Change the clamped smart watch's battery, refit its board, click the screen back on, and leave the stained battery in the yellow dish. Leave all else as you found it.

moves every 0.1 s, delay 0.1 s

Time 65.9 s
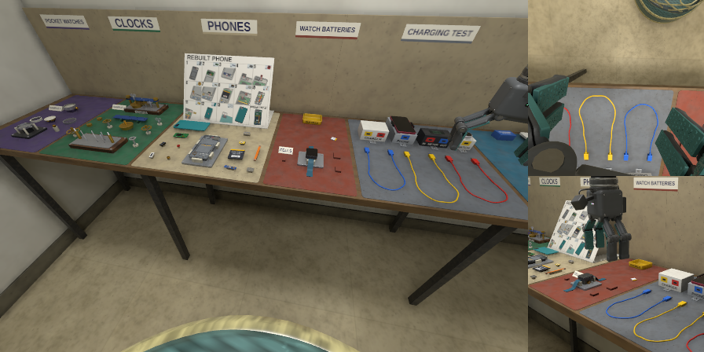C542 R621571349500600501411500545112e633480233

hold
B504500502
B513500508
R500501502 B525500515
B537501522
B547501529
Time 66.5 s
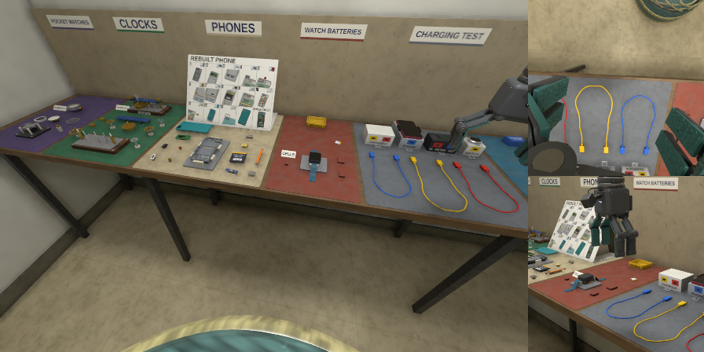C542 R621571349500600501411500545112e632480231

R499501502 B555502532
R499500501 B560502535
R499500502 B562502536
B561502536
B558502534
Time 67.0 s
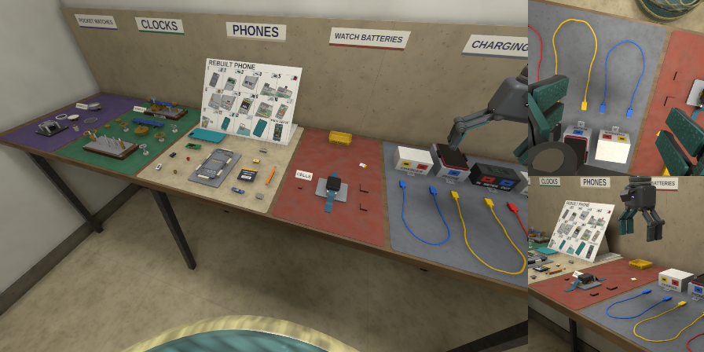C542 R621571349500600501411500545112e631480229

B552502530
B543501525
B532501518
R500498497 B520501512
B509500505
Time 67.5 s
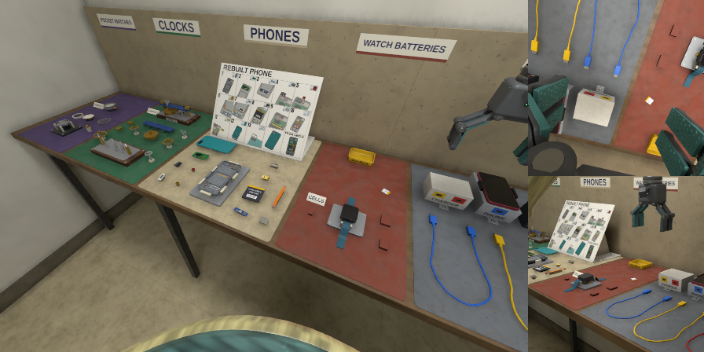C542 R621571349500600500411500545112e632480232

hold
hold
R499500500
hold
hold
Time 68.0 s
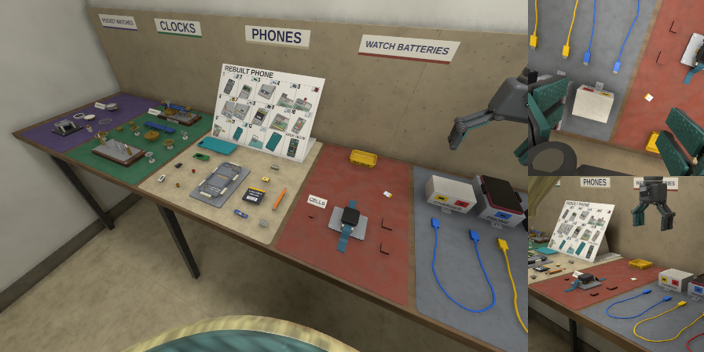C542 R621571349500600501411500545112e633480233

R499500500500500500460
R496501500500500500460
R491503499500500500460
R483505498500500500462
R475508497
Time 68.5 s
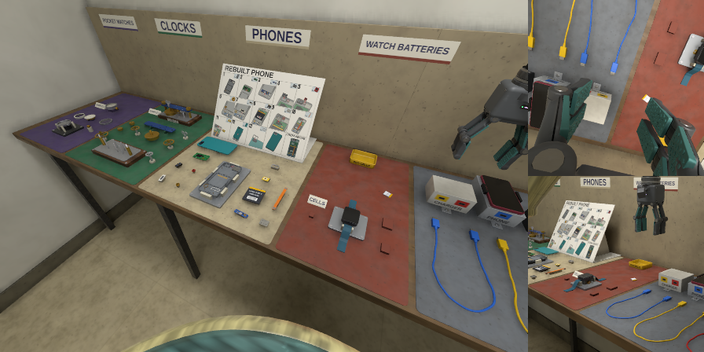C542 R618572349500600501411500545065e632480234

R465512496e490494507
R458515496e488493510
R455516495e485492512
R453516495e483492513
R452517495e481492515
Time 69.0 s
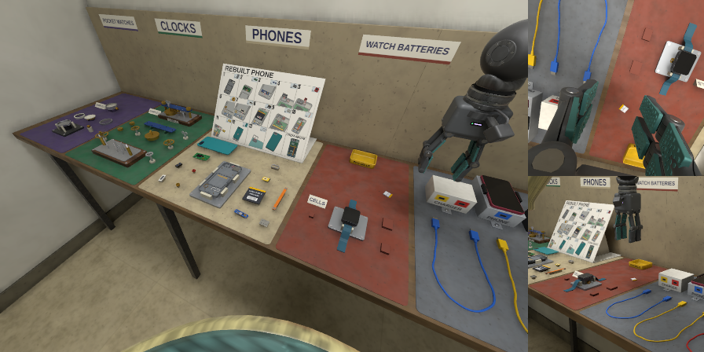C542 R597580346500600501411500545056e625476238

R453517495e480492517
R452517495e479492518
R452517495e478493519
R454517495e477495520
R458518496499500500500e478496520
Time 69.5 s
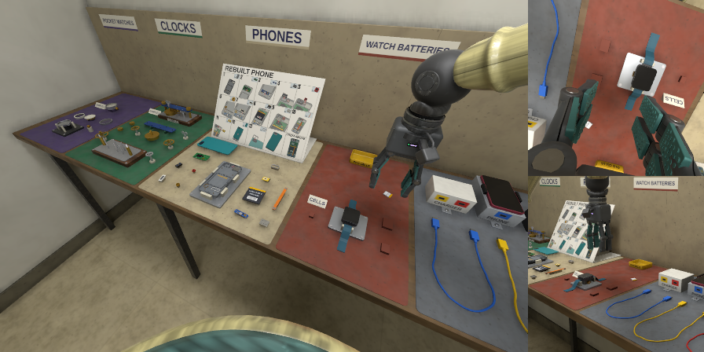C542 R571589344500600501411500545056e613471248

R468520497e482499520
R478523498500500501500
R487525498
R494524499
R497518500
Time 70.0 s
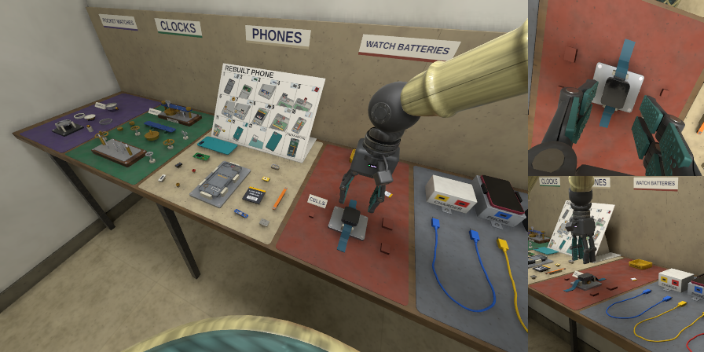C542 R557602342500600500411500545056e603470259

R499511500
R500505500
hold
R500500500
hold
R500501500
R501505502
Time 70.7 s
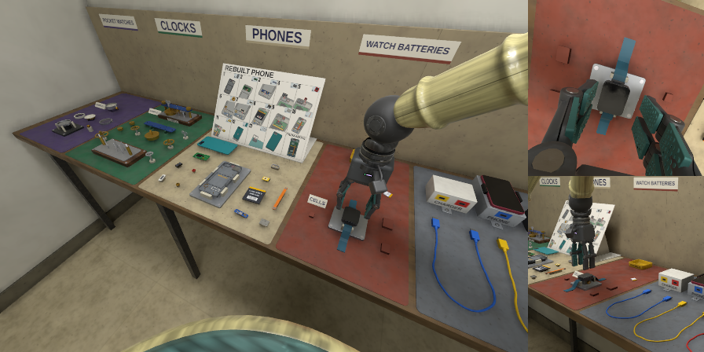C542 R557606342500600500411500545056e602471262

R502511503
R502517502e501506512
R502519501e501507513
R502517501e499506512
R500513500e497504509
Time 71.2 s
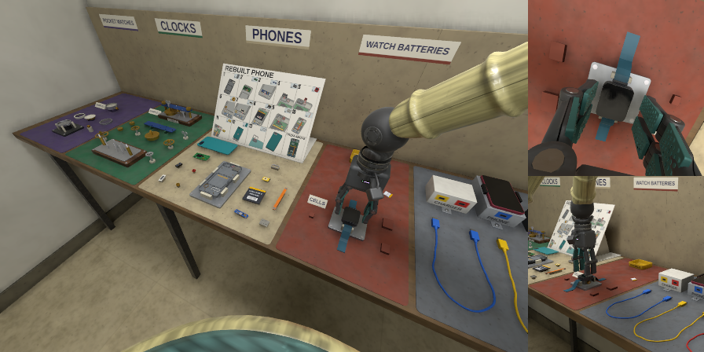C542 R558613343500600500411500545056e602474267

R499507500e498502505
R500503500
hold
hold
R499500500500500500479
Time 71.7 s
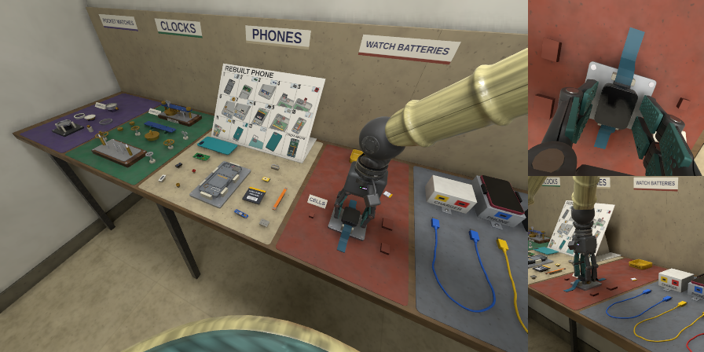C542 R558617344500600500411500545056e601475270

hold
hold
hold
hold
R499498500
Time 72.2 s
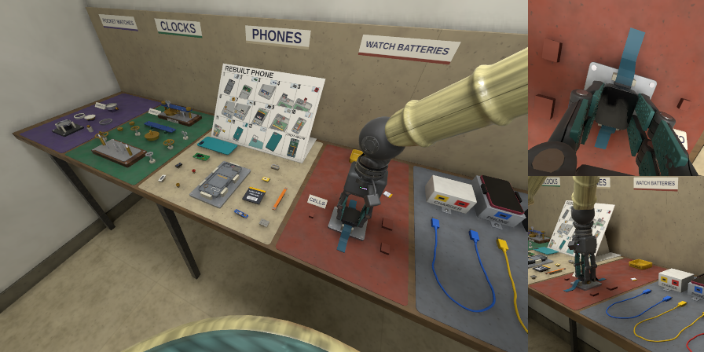C542 R558617343500600500411500545042e601475270

R499496500500500500490
R499493500
R499492500
R500491500
R500490500
R500491500
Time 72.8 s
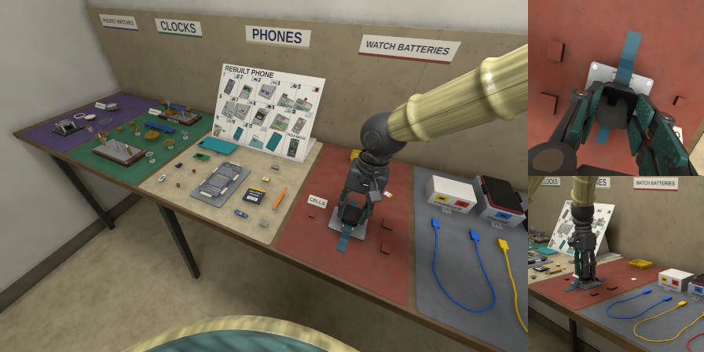C542 R558614343500600500411500545042e601474267

R500493500
hold
hold
hold
R505501500
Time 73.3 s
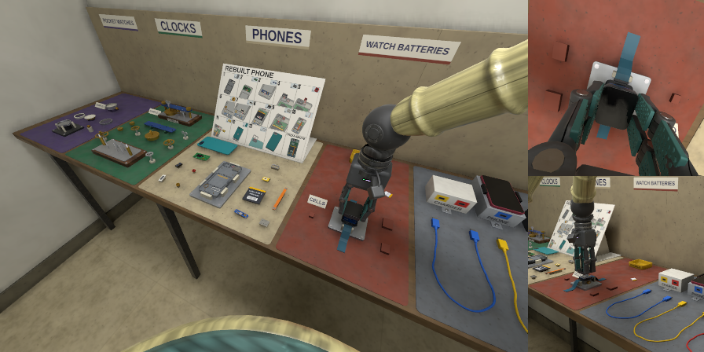C542 R558611343500600500411500545042e602473266

R513502500
R526504499e519506493
R537507498e526509490
R545509497e528510487
R546510498e526510488
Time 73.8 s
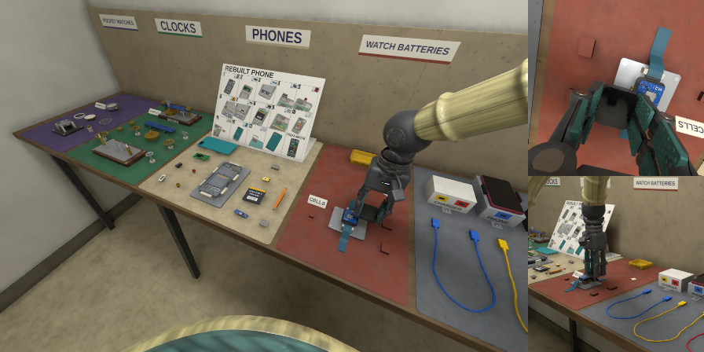C542 R571613343500600500411500545042e609475263

R535515498e518510496
R522521499e509509505
R510520500e502506510
R502514500
R499508499
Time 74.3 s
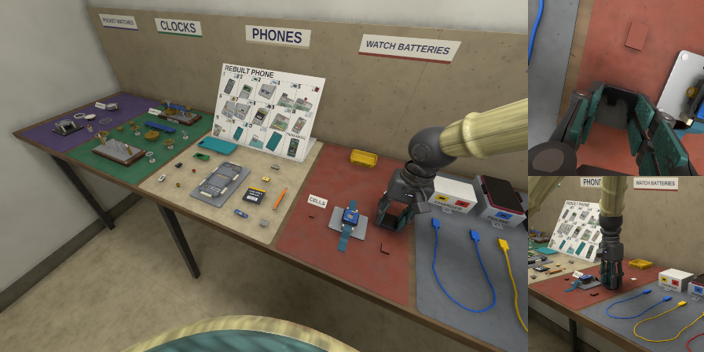C542 R585622342500600500411500545042e619481262

R499504499500500500514
hold
R500500500
hold
hold
hold
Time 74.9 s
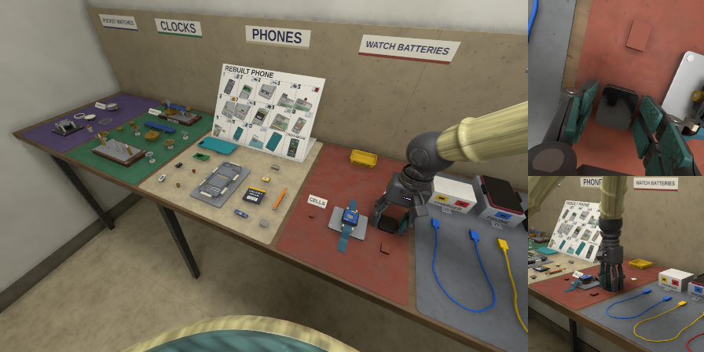C542 R585624342500600500411500545056e618481264

R500495500
R499489500
R498481500
R495476500500500500490e500492485
R486479501e495492491
R476486502e488492501
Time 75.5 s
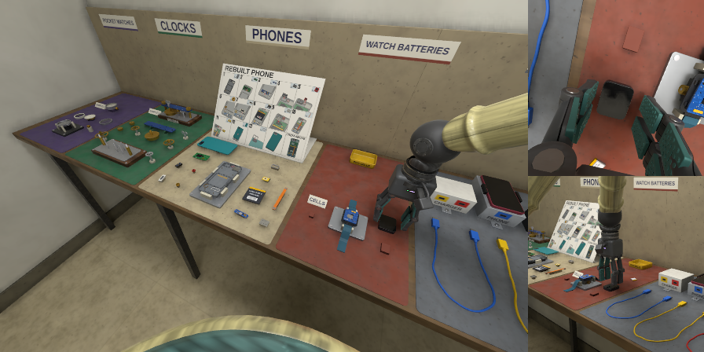C542 R584617342500600500411500545052e618479259

R464493502e480492510
R457497502e474492515
R459499502e474494515
R465499502e479495513
R475500502e486497509
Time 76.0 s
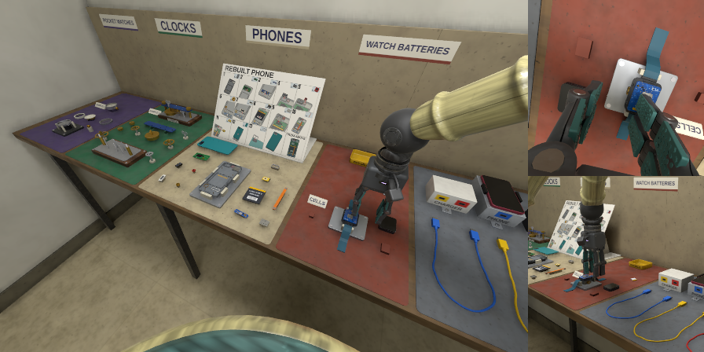C542 R566612343500600500411501545046e606474264

R485500501e493499505
Re498500502
R498499500
hold
R500500500
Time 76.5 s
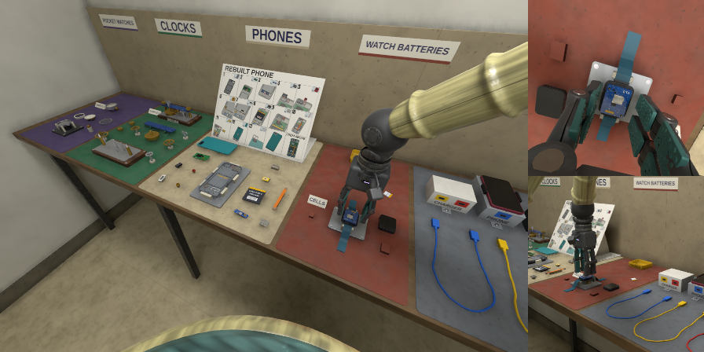C542 R558612343500600500411500545046e602473267

hold
hold
hold
R500500501
hold
hold
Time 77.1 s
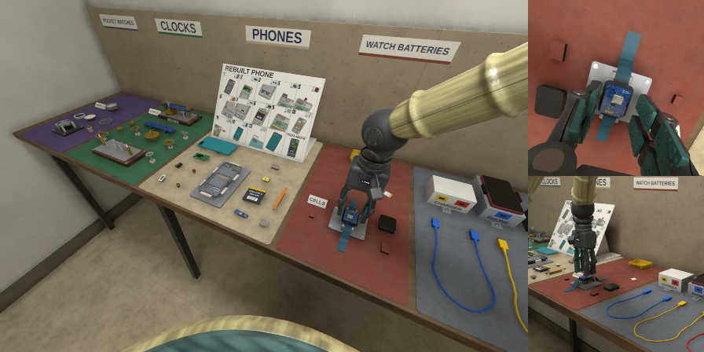C542 R558613344500600500411500545046e602473267

hold
R500503500
R500507499
R500509499
R500508500
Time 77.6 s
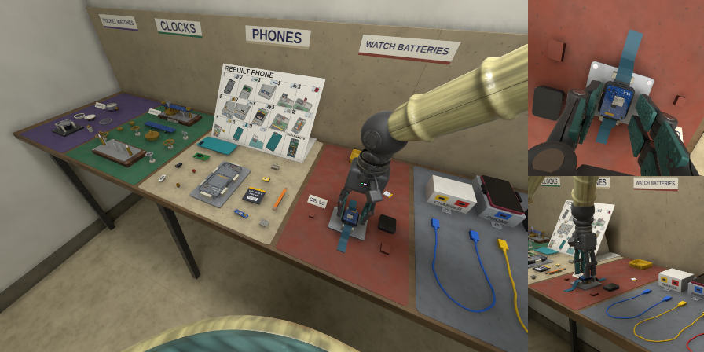C542 R558615343500600500411500545046e602474268

R500505500
hold
hold
R500500500500500500484
hold
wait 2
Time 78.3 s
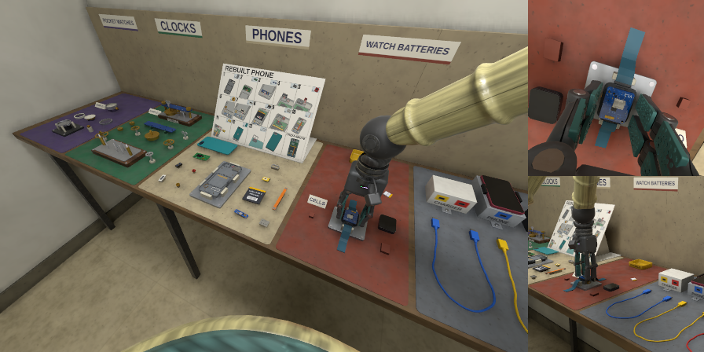C542 R558616344500600500411500545046e601474269

hold
hold
hold
R499498500
R499494500500500500495e503499496
R500490499e504498492
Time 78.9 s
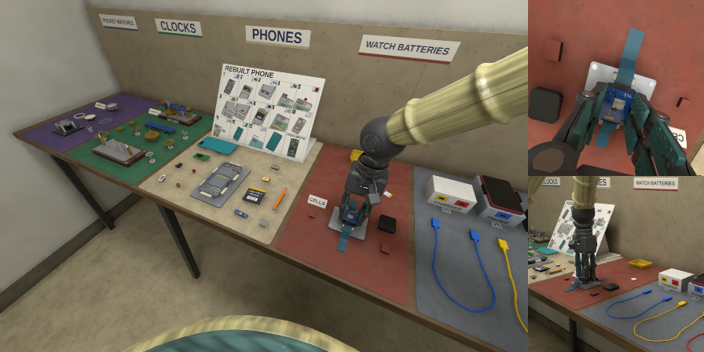C542 R558616344500600500411500545034e601474269

R503488497e505496488
R510488489e509495482
R518491480e514494475
R527496469e519494468
R532499464e522495463
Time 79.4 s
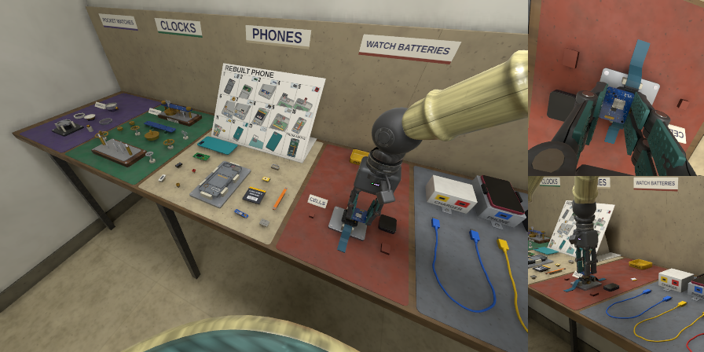C542 R563611339500600500411500545034e606472261

R529502467e520498468
R522507475e513500479
R513518486e504502500
R505527494e497504517
R501525499500500499500e495505520
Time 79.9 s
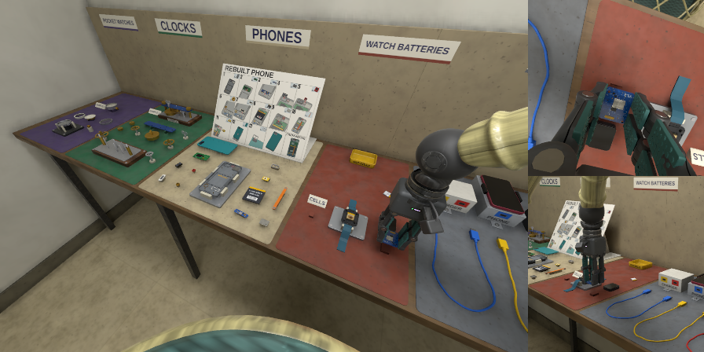C542 R576614324499600500411499545034e614471248

R499517500
R499508500
R500504500500500500510
hold
hold
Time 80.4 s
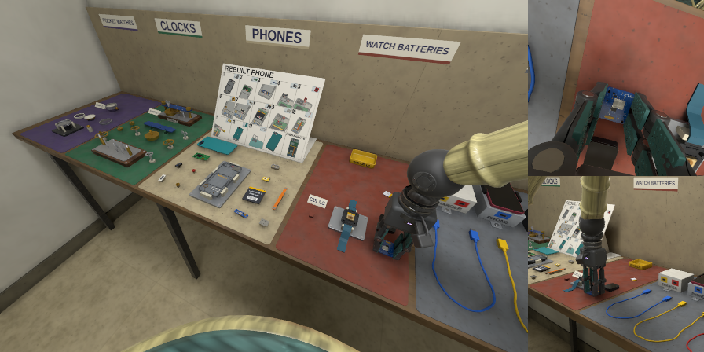C542 R576623323500600500411500545037e613473255

hold
hold
hold
R499494500
R499487500
R500477500
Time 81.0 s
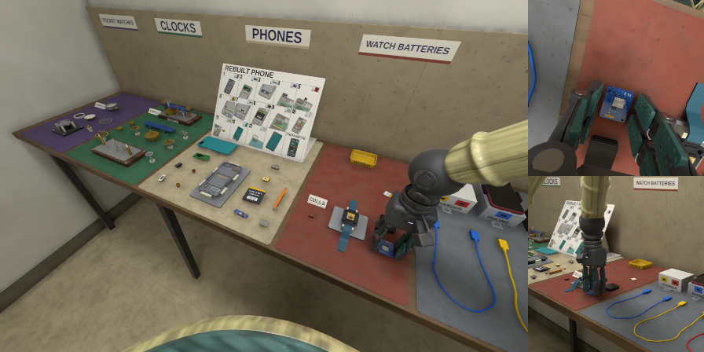C542 R576621323500600500411500545044e613473254

R499470500501500500482e504494476
R496473505502500499500e499492482
R491481512505500497500e486490494
R484491522509500495500
R478497530512500494500
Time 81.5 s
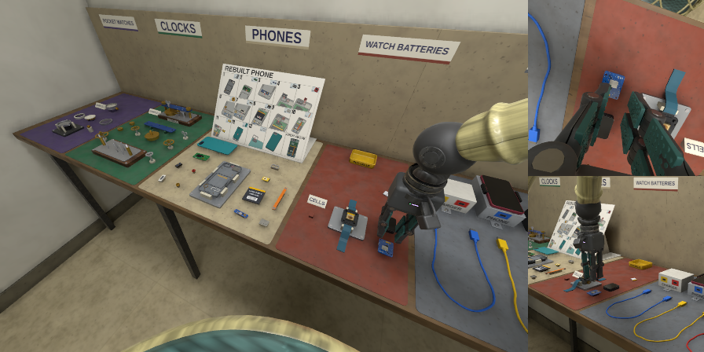C542 R573609327503600506411500545026e611469245

R476500534514500493500e433480522
R476501535515500492500e433484522
R479503530514500493500e434488520
R484506523512500495500e430491518
R490509513e446496514
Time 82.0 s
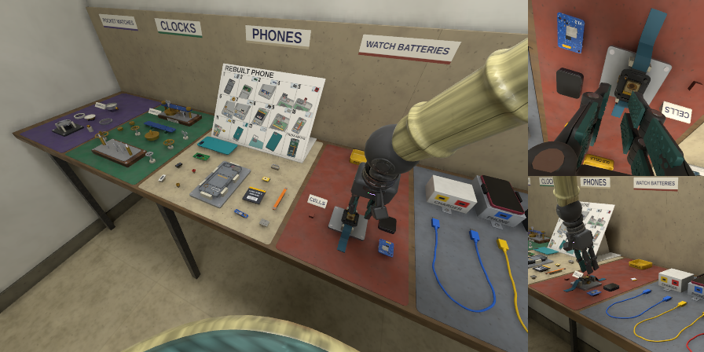C542 R562609344516594530411501545026e578460257

R495511504e470501511
R500508501501500500500e488501506
Re497500502
hold
hold
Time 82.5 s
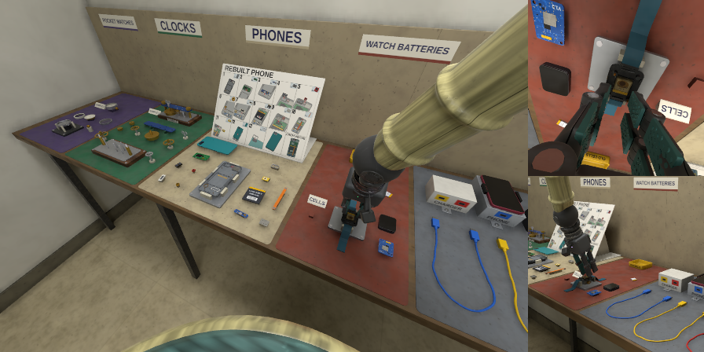C542 R560613346517593534411500545026e563459262

R500504500
R500507500
R499507500
R499505500
hold
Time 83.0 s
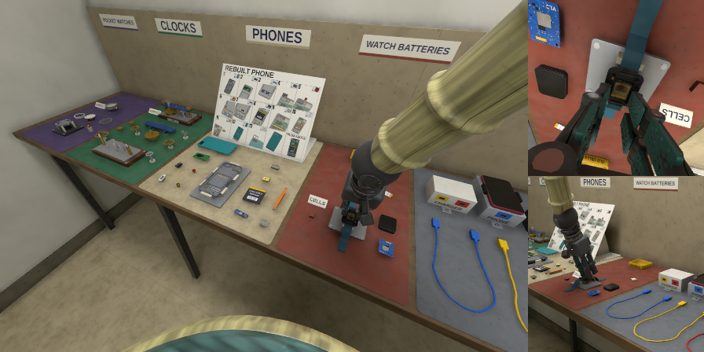C542 R560615346517593534411500545025e560460264

hold
R500503500
hold
hold
R500500500
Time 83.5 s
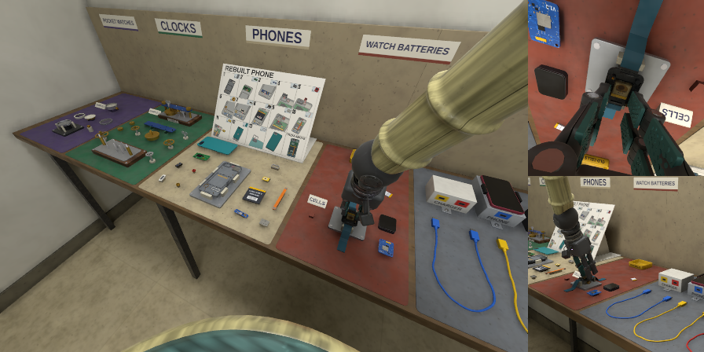C542 R560615346517593534411500545026e560460264

R499498499500500500497
R499497499
hold
hold
R500500500500500499495
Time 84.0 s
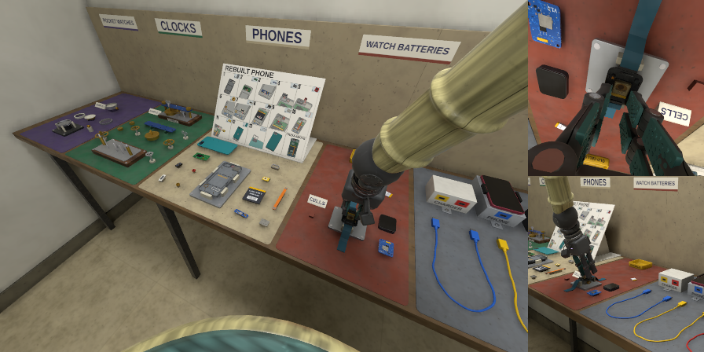C542 R559614346517593534411500545023e561460263

hold
R500500500500500500497
hold
hold
hold
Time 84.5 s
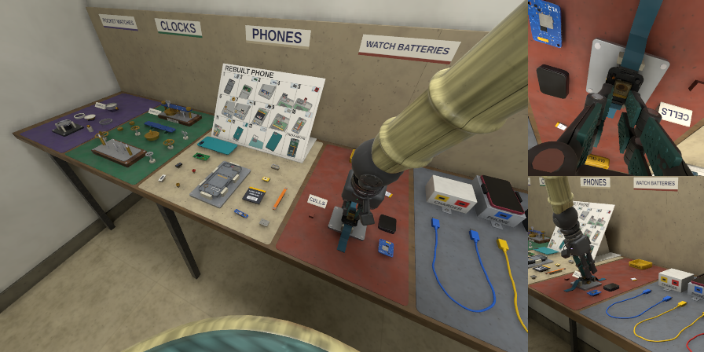C542 R559614346517593534411500545019e560460263

R499498500
R500495500
R500492500
R500490501
R502488505
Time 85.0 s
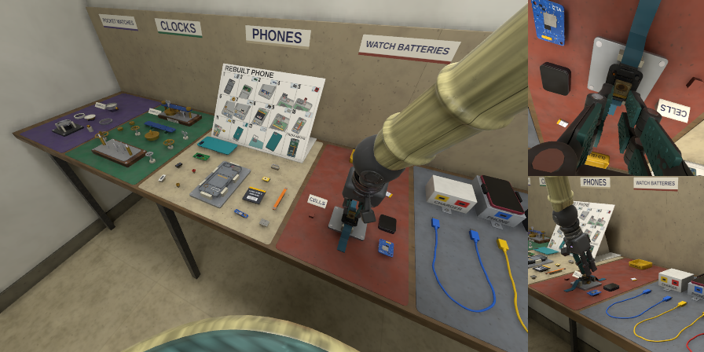C542 R559612346517593534411500545019e563459261

R505486511
R510492520e527506505
R514499529
R517504539
R520504545e526520526
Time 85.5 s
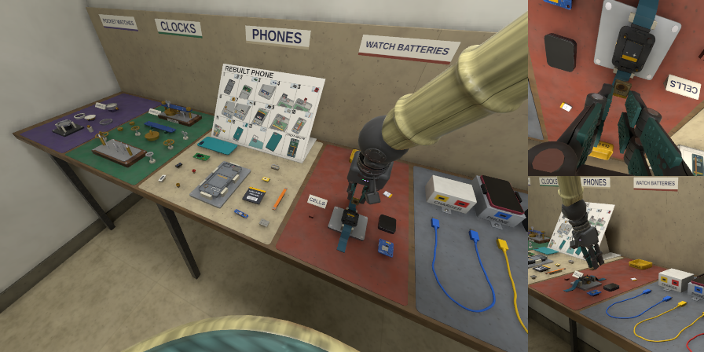C542 R565608357517593533411500545019e575462262

R522504547e529523527
R523504547
R522504548
R521503548e521526526
R522503549
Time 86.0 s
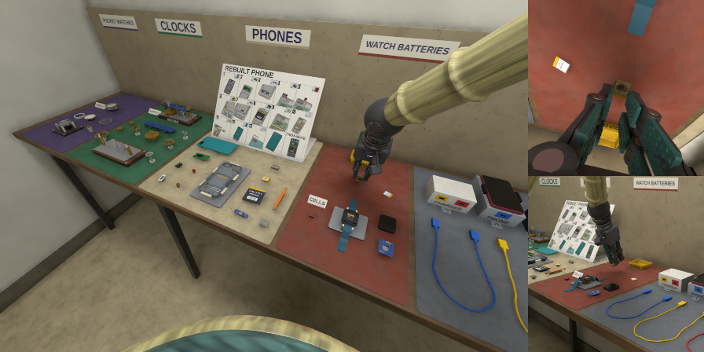C542 R577610383517593533411500545019e589474277

R523504548
R521504547
R519503545501500500500e516529523
R517503538
R515503530
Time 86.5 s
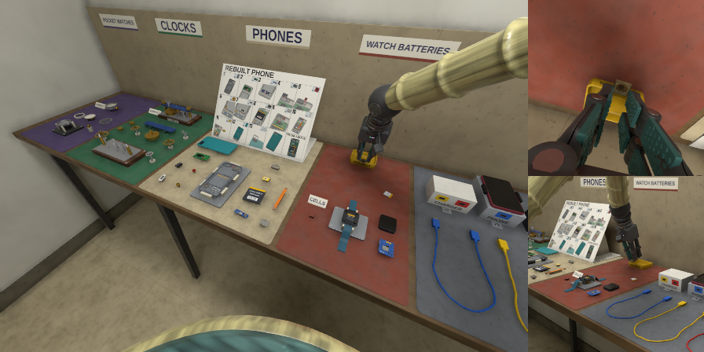C542 R589612408517593533411500545019e600490291

R509500521
R504500513
hold
R500500501
hold
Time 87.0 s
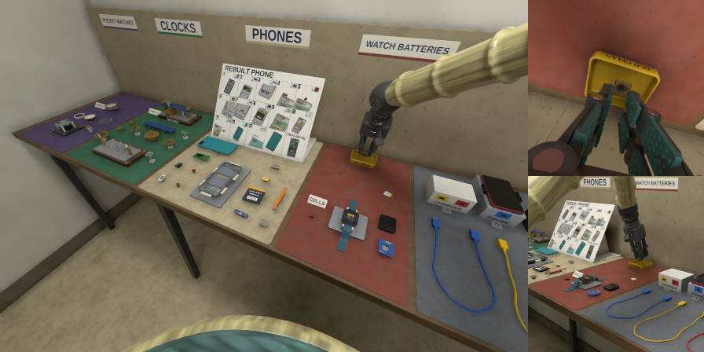C542 R593613416517593533411500545019e602497296

hold
R500507498
R500513497500501500500
R500516498
R500514499e502506505
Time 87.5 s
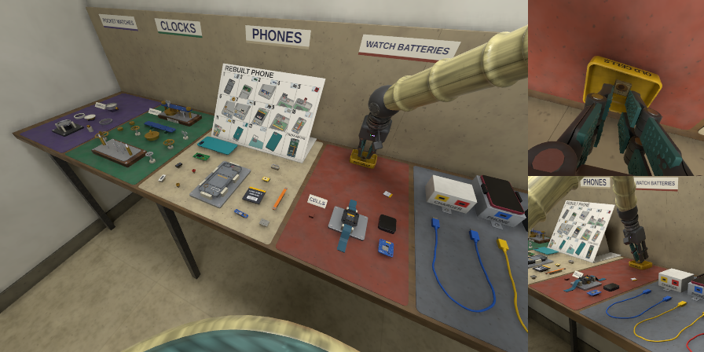C542 R593617416517593534411500546019e601497297

R500509499
R501504500500500500509
hold
R499500500
hold
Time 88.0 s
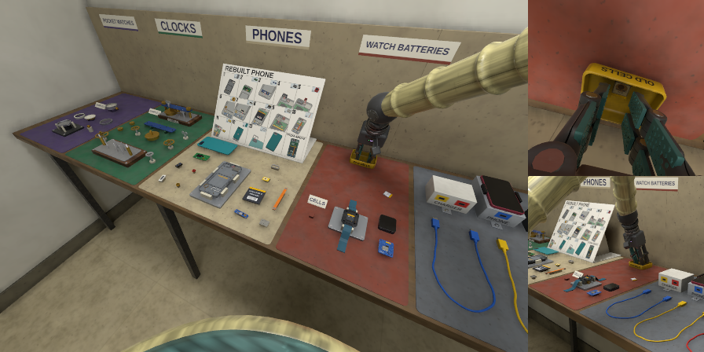C542 R593621415517593533411500546028e602500299

hold
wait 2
R500493500
R500487499500501500506
R501482495500505500500
R501481490500510500500
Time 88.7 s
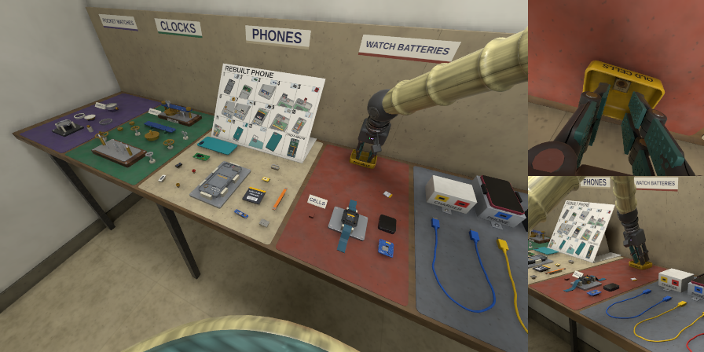C542 R593618415517593533412500547030e602498297

R502487483500520500500
R504494477500529500500e467481498
R504499475499532499500e465484500
R505500473499532499500
R505499472499533500500
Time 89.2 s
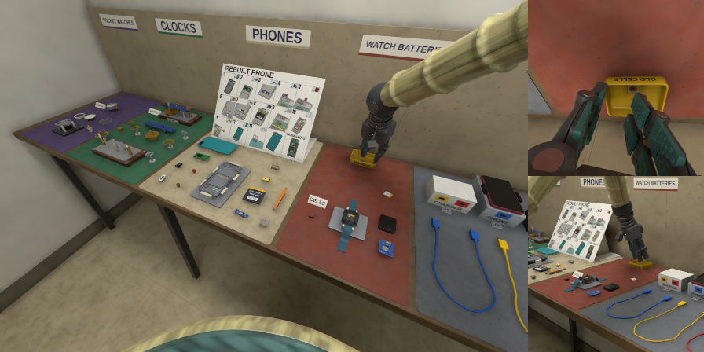C542 R595612405529593524437500578034e588488295

R505499472500533500500
R505500473499533499500e475494501
R504500473499533499500e480497502
R504499473499533500500e483497501
R504499472499532500500e485497501
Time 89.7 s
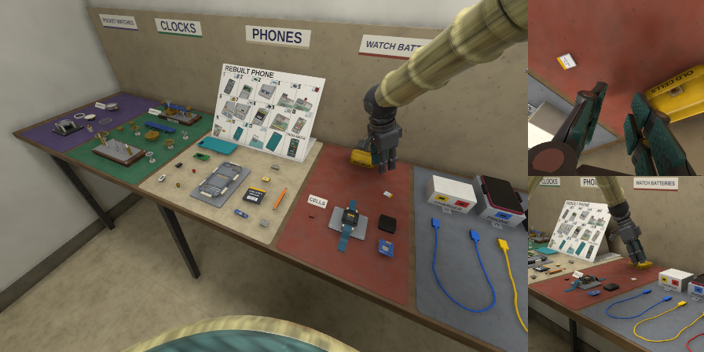C542 R598612390538593503495499600034e573483295

R503499473499532500500e488498501
R504499473499533500500e491499500
R504499474499532500500e494499500
R503501475500531500500e496499500
R502507479500525499500e498502502
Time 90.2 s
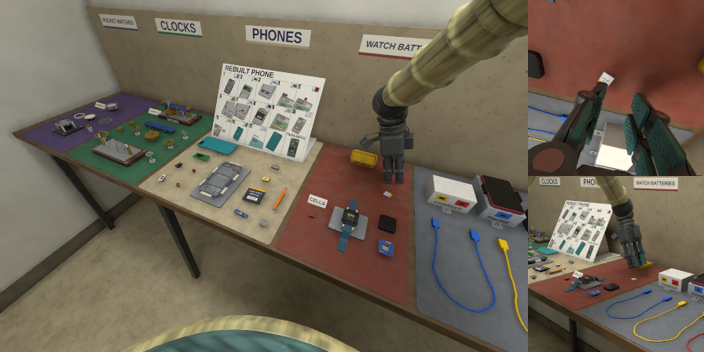C542 R600611375531593480554500584034e567482295

R501513485499518500500e500505506
R501515492499510500500e501507508
R501514498
R500508500
hold
